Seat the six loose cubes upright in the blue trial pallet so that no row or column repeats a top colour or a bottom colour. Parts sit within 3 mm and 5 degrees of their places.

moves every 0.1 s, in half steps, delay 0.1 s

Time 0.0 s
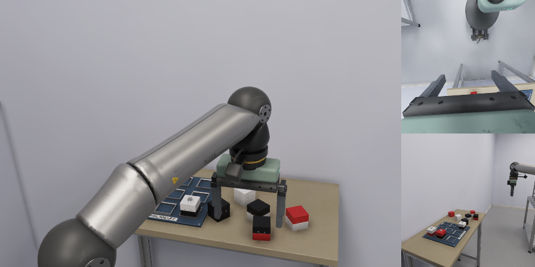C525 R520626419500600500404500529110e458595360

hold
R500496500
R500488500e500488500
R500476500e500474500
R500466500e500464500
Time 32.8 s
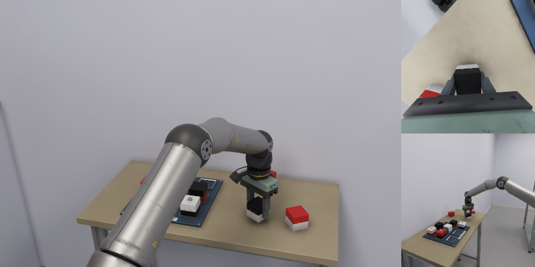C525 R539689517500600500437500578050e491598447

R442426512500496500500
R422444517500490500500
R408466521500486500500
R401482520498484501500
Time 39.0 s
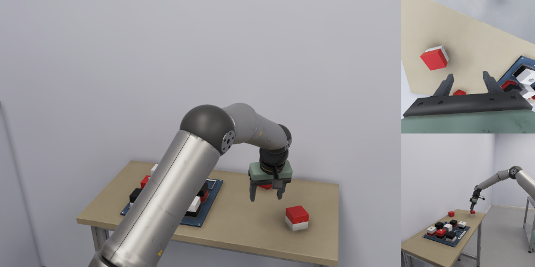C525 R546673509494595530401498487070e502580423

R595512473509488500500
R575522480508488498500
R553532486508490498500
R530530493506492499500
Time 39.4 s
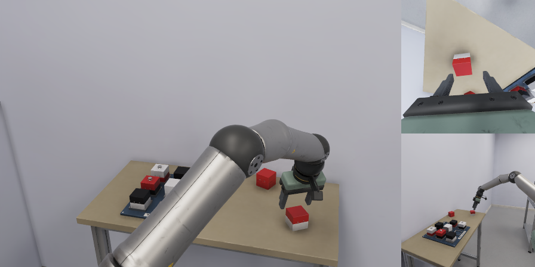C525 R564677504491593535403499478070e515588419

R514522496504496500500
R502512499
hold
hold
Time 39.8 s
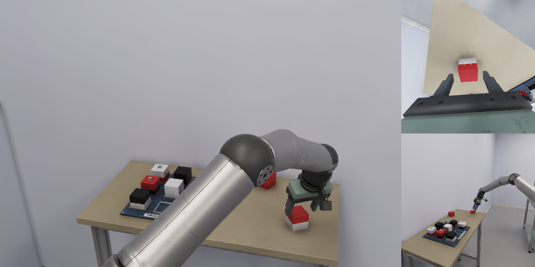C525 R567681503490592537403500475070e519592417

hold
hold
R497512508
R496526515
R495540518
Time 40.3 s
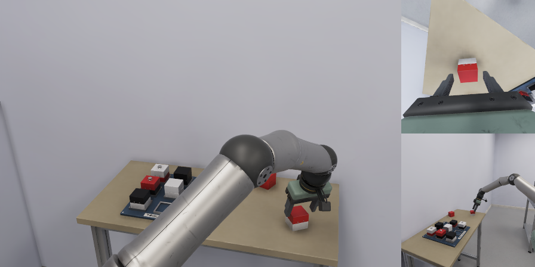C525 R567682504490592538403500475070e519593418

R495544518
R496538515
R498526510
R500512504
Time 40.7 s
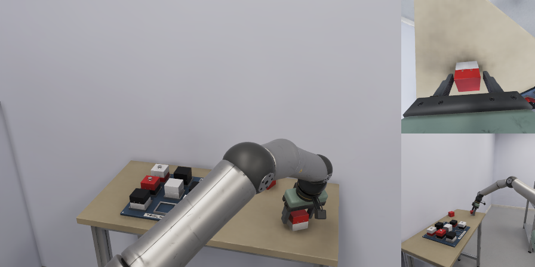C525 R566692508490592537403500475070e520598422

R499504503
hold
R500500500
R500500500501500497468
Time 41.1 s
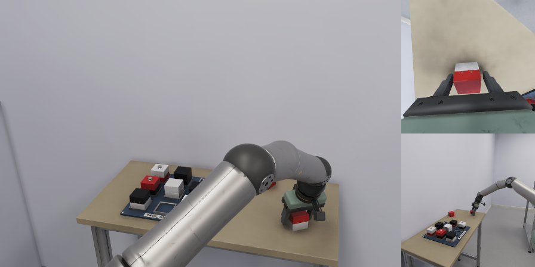C525 R566693508490592537403500475070e520599422

hold
R500500500500500500500
hold
hold
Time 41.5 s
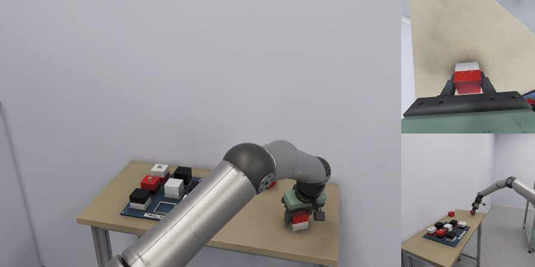C525 R566693508491592538403501475050e520599422

hold
R500484500
R498464501
R485438511
R472422524
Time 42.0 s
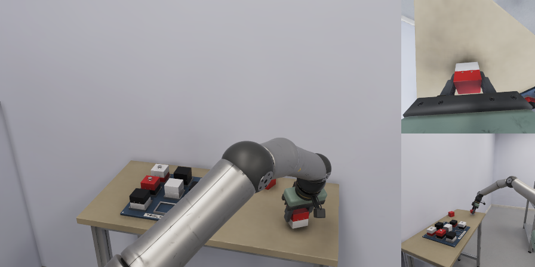C525 R566689508491592538403501475050e519597422

R452426543500504500500
R434446558500510500500
R423470567500514500500
R421486571500516500500
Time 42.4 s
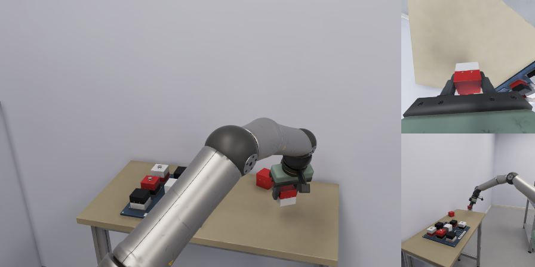C525 R555674517492592538402501479050e511590425

R421494571500518500500
R419498572500518500500
R419500572500518500500
R419500572500518500500
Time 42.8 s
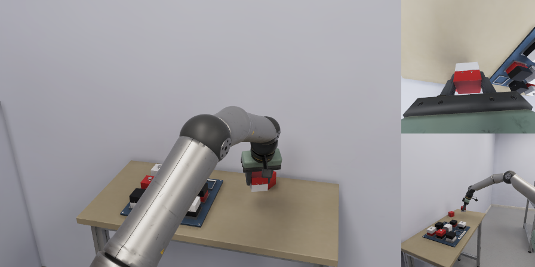C525 R540672531497592538400501490050e499588435

R419498572500518500500
R421498571500518500500
R421500571502518499500
R420502569502518499500
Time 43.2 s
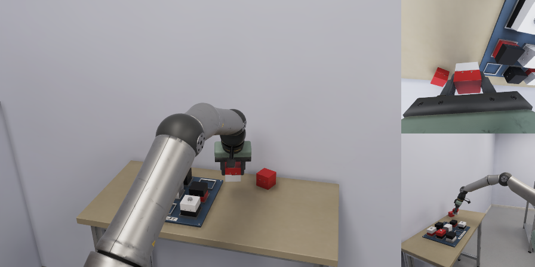C525 R519673549503592538400500506050e486592446

R424520565500518500500
R434538558500518500500
R455550541501518502500
R477552522503516501500
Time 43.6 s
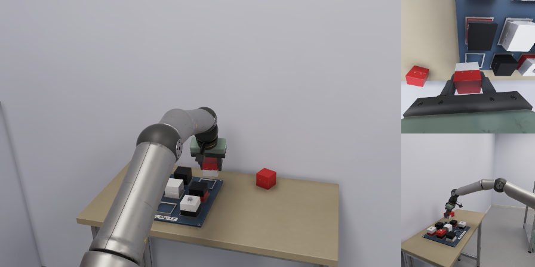C525 R503677563508592537402500520050e474603456

R494542507502512499500
R497528499500506500500
hold
R502502499
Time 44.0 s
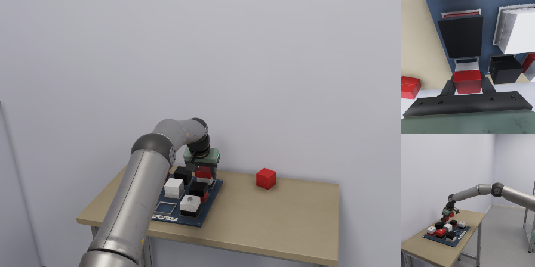C525 R500686566511592537404500529050e471609459

hold
R500500500
hold
R500504500
R501508502
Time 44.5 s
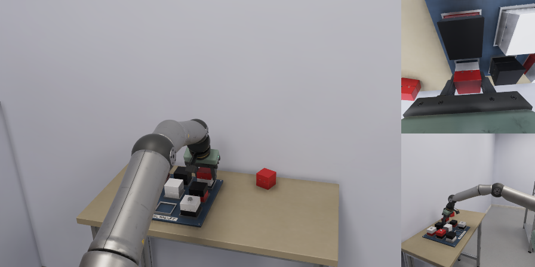C525 R500687566511592537404500529050e471609460

R501512502
R500512500
R500510500
R500508500
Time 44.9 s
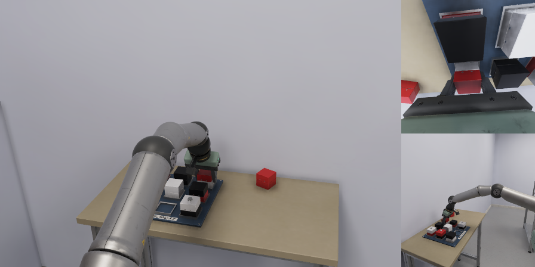C525 R500689566511592537404500529050e471611460

R500504500
hold
hold
R500502500500500500520
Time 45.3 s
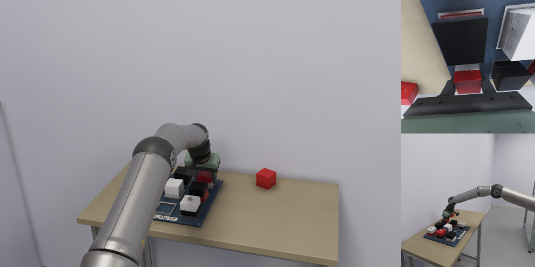C525 R500691566511592537404500529050e471611460

hold
hold
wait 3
R500486500
R500468500500502500500
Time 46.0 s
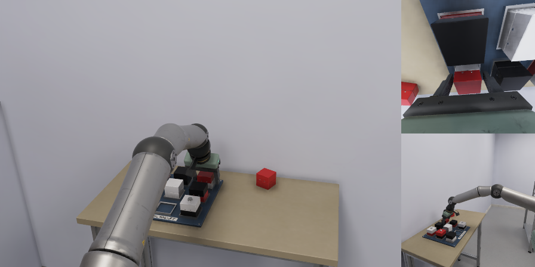C525 R500691566511592537404500529070e471611460

R500440500504506498500
R509424500506510495500
R540432496510514493500
R574456492514516491500
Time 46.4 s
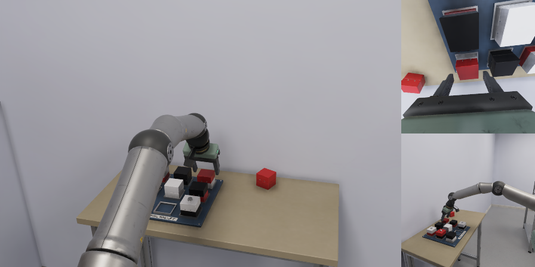C525 R501679566515591539406501534070e470605458

R593480487514518491500
R600492486514518493500
R602498487514518493500
R601500485515518491500
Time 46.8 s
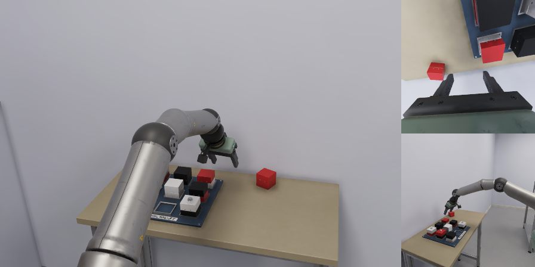C525 R519673564525585546411502546070e474600455

R595512486515518491500
R589526487514518491500
R566538491514518491500
R542540496514518491500
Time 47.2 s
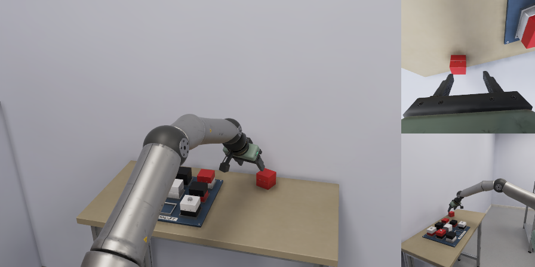C525 R541676561537578550419501558070e480603454

R519534498511514495500
R506522499507508497500
R502510499
hold
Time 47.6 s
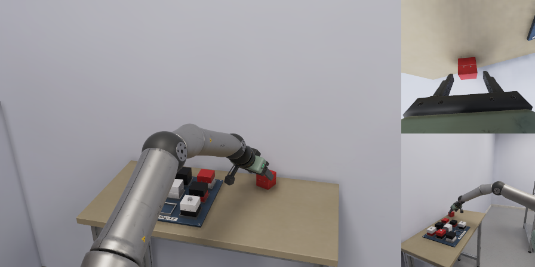C525 R547683560546572552425500566070e477607457

R500500500
hold
R501502502
R508510507
R516520515498500501500
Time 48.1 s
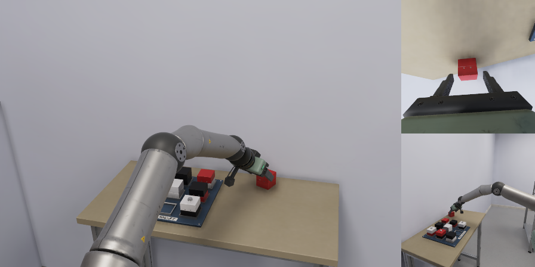C525 R547683560546572552425500566070e477608457

R522532523
R524536526
R518530520
R511518515
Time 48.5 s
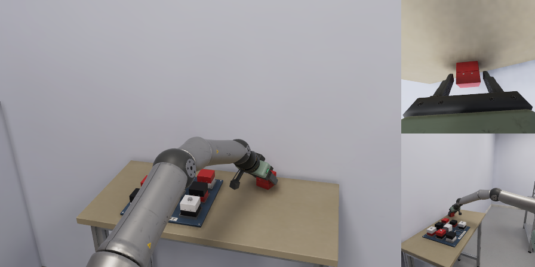C525 R552690566546573551425500566070e482619460

R506508508
R504504503
hold
R500500500500498500468
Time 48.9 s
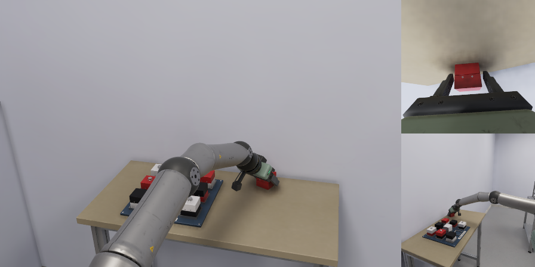C525 R553692567546572552425500566070e484625460

hold
hold
hold
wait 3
R500486500
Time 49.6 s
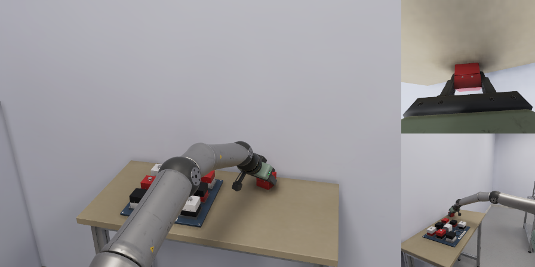C525 R553692567545572552425500566050e484625460

R497468499
R487440495
R470424488
R448426478500498500500
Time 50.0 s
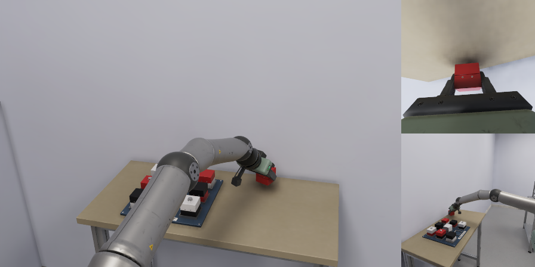C525 R552685567545572552424500565050e483619459

R428444470500494500500
R415464465500492500500
R410480463500490500500
R407494462499488498500
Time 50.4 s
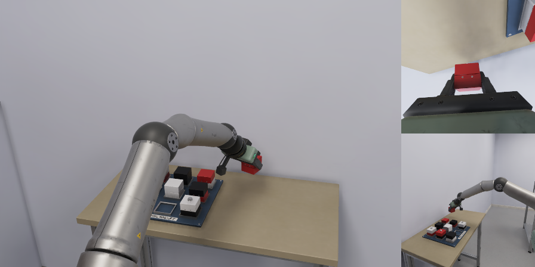C525 R537673560543572554422500562050e472598454

R405498463497488499500
R403500464498488501500
R405500463500488500500
R406500460500488500500
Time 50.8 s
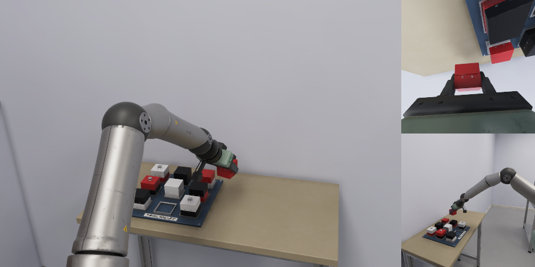C525 R516672552538572558416500555050e459584447

R404500461500488500500
R405500463500488500500
R405500463500488500500
R407502462498488501500
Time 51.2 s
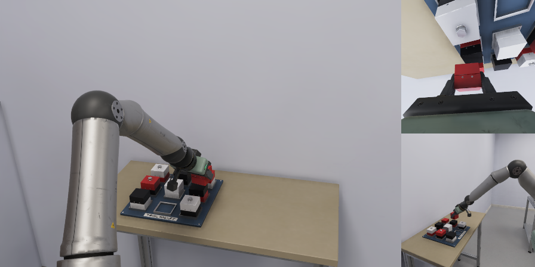C525 R494672543533572562411500546050e447576440

R405506463498488501500
R413522466500488500500
R424540470500488500500
R450552479500488500500
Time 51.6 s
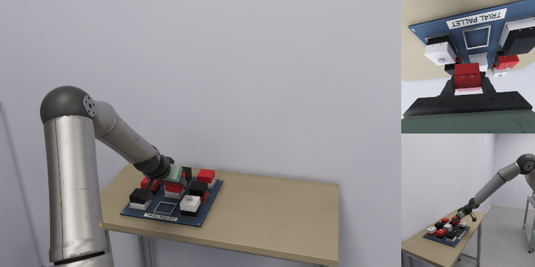C525 R474674535526572564407500538050e435571434

R473554490500488500500
R490542498500492500500
R497524499500496500500
R499510498
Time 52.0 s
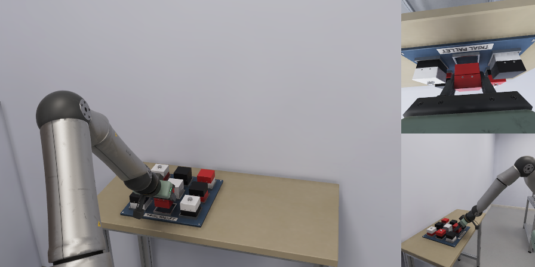C525 R467685532522572566405501531050e433575437

R500502500
hold
hold
R502502499
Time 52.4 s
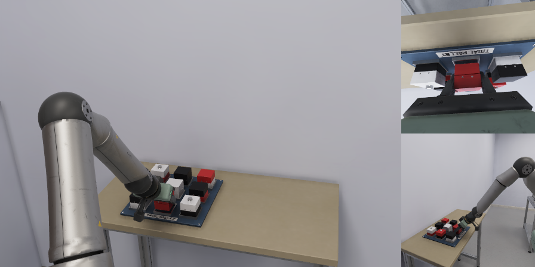C525 R466686532521572566405500530050e434576438

R502508499501498502500
R502512499
R503512501
R498512501
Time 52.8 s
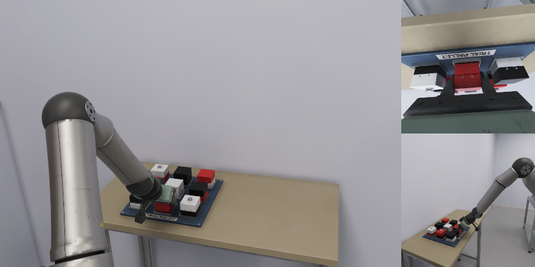C525 R467688532520572567404499529050e435576439

R500510500
hold
hold
R500500500500500500520
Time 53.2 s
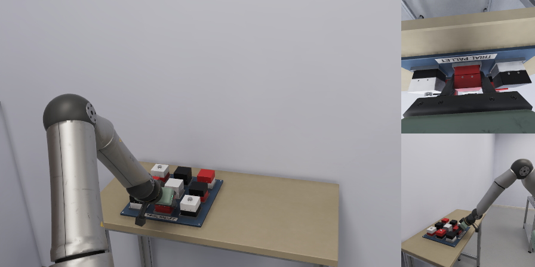C525 R467690532520572567404500529050e435577440

hold
hold
hold
R500498500
R500488500
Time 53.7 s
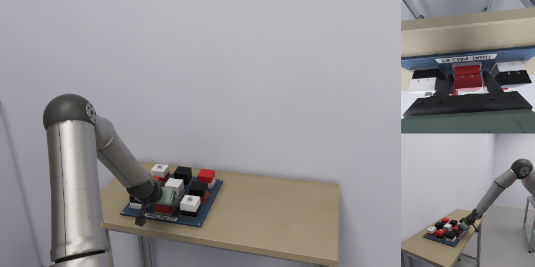C525 R467690532520572567404500529070e435577440

R500474500
R500450500
R500430500
R500418496
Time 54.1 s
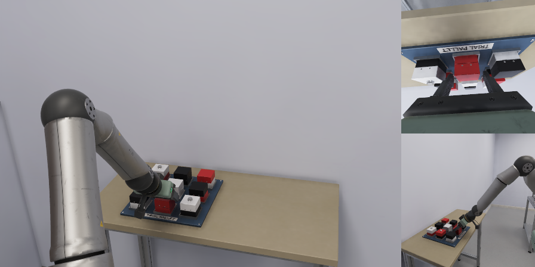C525 R467682532520572567404500529070e436574436

R498416490
R496422478
R495432465
R496450458
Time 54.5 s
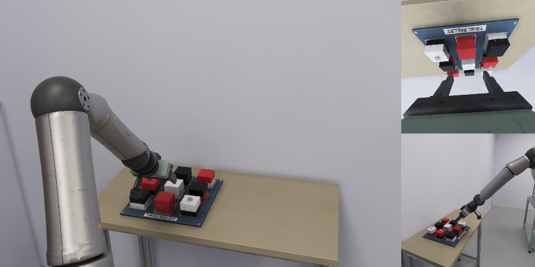C525 R466664529520572567404500529070e438564424

R496470458
R496486469
R498494481
R498500492
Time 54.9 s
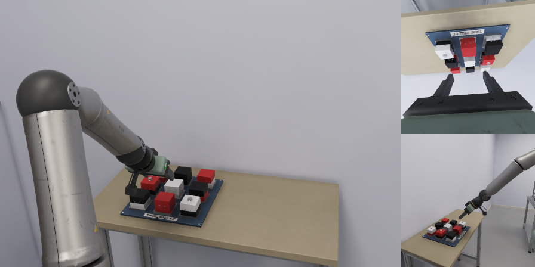C525 R465658521520572567404499529070e437558414

hold
R500500500
hold
hold
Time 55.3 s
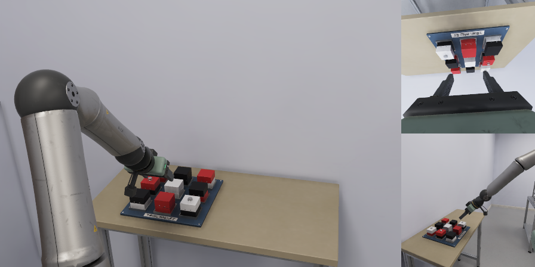C525 R465658520520572567404500529070e437558413

hold
hold
hold
hold
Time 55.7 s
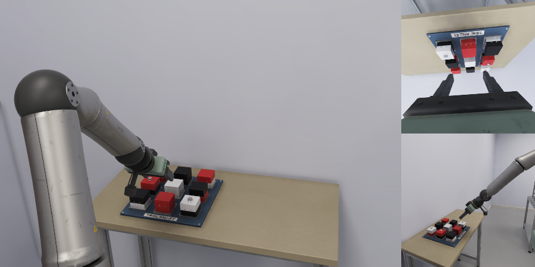C525 R465658520520572567404500529070e437558413

hold
hold
hold
hold
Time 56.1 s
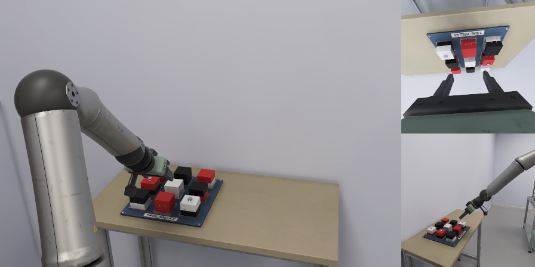C525 R465658520520572567404500529070e437558413

done
